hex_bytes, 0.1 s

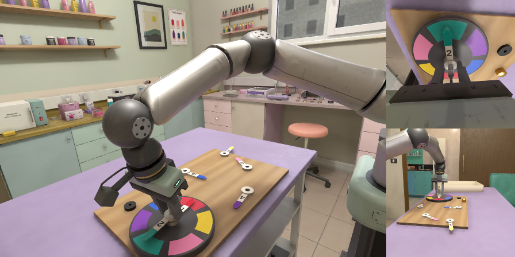R -67 297 377, 18 95 25, -82 0 58, 28. Camera 351, -2 30 95, 100 6 0

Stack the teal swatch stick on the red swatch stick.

804800805800800800D52
